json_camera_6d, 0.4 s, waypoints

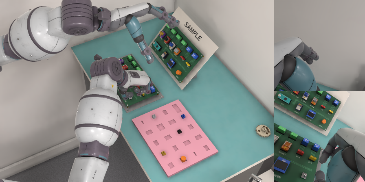R -3 17 1430, 0 61 79, 92 -31 24, 10, tips 24 37 133, 26 80 135, 8 54 93. L 70 -149 1061, 70 63 34, -51 78 -37, 119, tips 21 14 152, 30 -130 154, 6 -130 154. Base. Camera 1988, 0 -64 -77
{"right": {"position": [-0.003, 0.017, 1.430], "rotation": [-0.394, -0.726, 0.563, 0.919, -0.310, 0.243], "gripper": 0.010, "thumb": [0.024, 0.037, 0.133], "index": [0.026, 0.080, 0.135], "middle": [0.008, 0.054, 0.093]}, "left": {"position": [0.070, -0.149, 1.061], "rotation": [0.497, -0.090, -0.863, -0.509, 0.775, -0.374], "gripper": 0.119, "thumb": [0.021, 0.014, 0.152], "index": [0.030, -0.130, 0.154], "middle": [0.006, -0.130, 0.154]}, "base": [0.000, 0.000, 0.000]}

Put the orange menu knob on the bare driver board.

{"right": {"position": [0.079, 0.116, 1.349], "rotation": [-0.379, -0.732, 0.566, 0.925, -0.301, 0.231], "gripper": 0.010, "thumb": [0.024, 0.037, 0.133], "index": [0.026, 0.080, 0.135], "middle": [0.008, 0.054, 0.092]}, "left": {"position": [0.070, -0.148, 1.061], "rotation": [0.498, -0.090, -0.863, -0.509, 0.775, -0.374], "gripper": 0.119, "thumb": [0.021, 0.013, 0.152], "index": [0.030, -0.130, 0.154], "middle": [0.006, -0.130, 0.154]}, "base": [0.000, 0.000, 0.000]}
